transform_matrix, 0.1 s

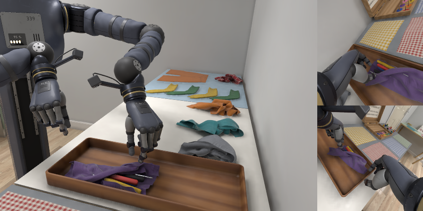R 461 -14 118, 15 23 -96, 86 -50 1, 17, tips 15 24 124, 15 69 125, 6 43 74, -10 41 66, -22 39 60. L 646 88 82, 0 -13 -99, -100 6 0, 15, tips 15 -26 125, 15 -68 125, 7 -44 74, -10 -40 66, -21 -39 60. Base. Camera 1056 -220 401, -69 64 -34, 67 74 4
right matrix: 0.480 0.864 0.150 0.461 0.833 -0.503 0.231 -0.014 0.275 0.014 -0.961 0.118; gripper: 0.017; thumb: 0.015 0.024 0.124; index: 0.015 0.069 0.125; middle: 0.006 0.043 0.074; ring: -0.010 0.041 0.066; little: -0.022 0.039 0.060
left matrix: -0.061 -0.998 -0.004 0.646 -0.989 0.061 -0.132 0.088 0.132 -0.004 -0.991 0.082; gripper: 0.015; thumb: 0.015 -0.026 0.125; index: 0.015 -0.068 0.125; middle: 0.007 -0.044 0.074; ring: -0.010 -0.040 0.066; little: -0.021 -0.039 0.060
base: 0.000 0.000 0.000

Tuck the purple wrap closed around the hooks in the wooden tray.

right matrix: 0.481 0.864 0.150 0.461 0.833 -0.503 0.231 -0.014 0.275 0.014 -0.961 0.118; index: 0.015 0.070 0.125; middle: 0.006 0.043 0.075; little: -0.021 0.039 0.059
left matrix: -0.189 -0.982 -0.021 0.651 -0.973 0.191 -0.131 0.092 0.132 -0.004 -0.991 0.090; gripper: 0.014; thumb: 0.015 -0.028 0.124; index: 0.015 -0.069 0.125; ring: -0.010 -0.041 0.066; little: -0.021 -0.039 0.059
